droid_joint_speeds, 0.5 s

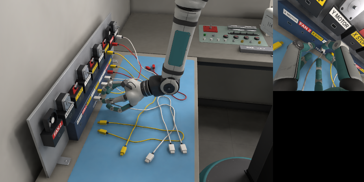R joints 4 73 99 14 -60 105, 730 -94 77, 89 -26 -37, -37 -89 -27, 43, tips 0 -29 146, 27 -9 146, 17 24 146, -17 25 147, -27 -9 147. Torso joints 896. Camera 723 708 688, -10 -80 -59, -99 14 -1

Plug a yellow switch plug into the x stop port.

[-0.12, -0.15, -0.26, 0.10, 1.15, -0.17, 0.73, 0.000, 0.000, 0.000, 0.000, 0.000, 0.000, 0.000, 0.000, 0.000, 0.000, 0.000, 0.000, 0.000, 0.000, 0.000, 0.000]
